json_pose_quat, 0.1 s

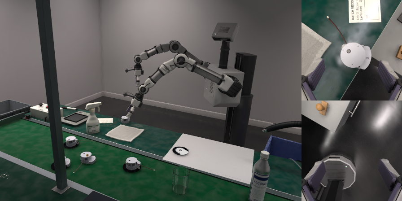R 683 -233 178, 1 3 -100, 5 -100 -2, 96. L 755 144 61, 50 1 -86, 1 -100 0, 96. Camera 715 1666 672, -7 -95 -31, -100 7 3
{"right": {"position": [0.683, -0.233, 0.178], "rotation": [0.012, -1.000, -0.025, -0.003], "gripper": 0.096}, "left": {"position": [0.755, 0.144, 0.061], "rotation": [0.003, -0.965, -0.002, -0.260], "gripper": 0.096}}

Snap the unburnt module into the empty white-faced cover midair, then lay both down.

{"right": {"position": [0.688, -0.201, 0.168], "rotation": [0.046, -0.995, -0.082, -0.017]}, "left": {"position": [0.710, 0.168, 0.083], "rotation": [0.023, -0.972, -0.055, -0.226]}}
